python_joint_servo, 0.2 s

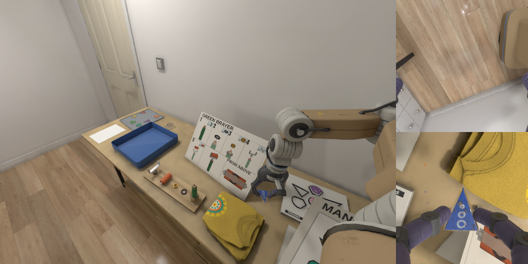R joints 96 78 -106 128 -81 -6 89, 252 -421 161, 0 0 -100, 63 78 0, 23, tips 0 -20 146, 0 19 146. L joints 131 23 78 107 71 33 -140, 134 616 339, 0 0 -100, 0 -100 0, 126, tips 0 75 146, 0 -74 147. Torso joints 548. Base. Head -30 35. Camera 93 -43 675, 71 -41 -58, -50 -87 0
right.servo_j([1.672, 1.357, -1.850, 2.241, -1.410, -0.102, 1.550])
right.gripper.move(0.023)
right.move_thumb(0.000, -0.020, 0.146)
right.move_index(0.000, 0.019, 0.146)
left.servo_j([2.289, 0.409, 1.365, 1.871, 1.247, 0.572, -2.443])
left.gripper.move(0.126)
left.move_thumb(0.000, 0.075, 0.146)
left.move_index(0.000, -0.074, 0.147)
torso.move(0.548)
base.move(0.000, 0.000, 0.000)
head.move(-0.521, 0.612)

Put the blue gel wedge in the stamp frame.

right.servo_j([1.625, 1.425, -1.864, 2.092, -1.351, -0.119, 1.331])
right.gripper.move(0.008)
right.move_thumb(0.000, -0.015, 0.145)
right.move_index(0.000, 0.013, 0.144)
